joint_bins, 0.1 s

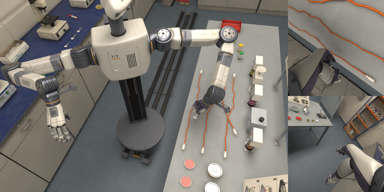R joints 108 88 -89 136 -104 78 -131, 421 -327 1116, 0 0 -100, 100 0 0, 96, tips 15 -12 123, 21 106 124, 4 106 125, -13 107 122, -28 104 102. L joints 73 82 -98 113 -77 68 -27, 387 315 884, 24 -74 -63, 62 -39 69, 13, tips 17 -28 107, 17 -67 108, 6 -43 74, -10 -40 66, -21 -39 60. Torso joints 726. Base. Camera 973 8 1928, -62 5 -78, 20 98 -10

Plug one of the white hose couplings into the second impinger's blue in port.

127 128 127 128 127 127 128 255 128 128 128 128 128 128 128 128 128 128 128 128 128 128 128 134 125 122 127 112 136 124 34 128 128 128 128 128 128 128 128 128 128 128 128 128 128 128 129 128 128 128
